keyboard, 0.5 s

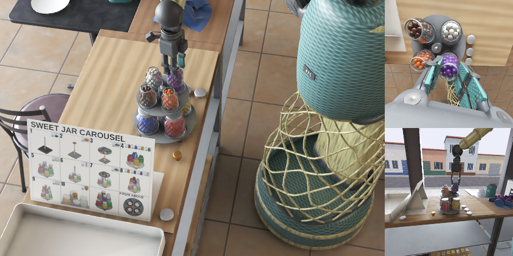R -96 1304 1234, 0 100 -1, 46 0 89, 38. Base. Camera 2388, -2 80 60, 100 3 0

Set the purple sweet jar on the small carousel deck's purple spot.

> f7 x15
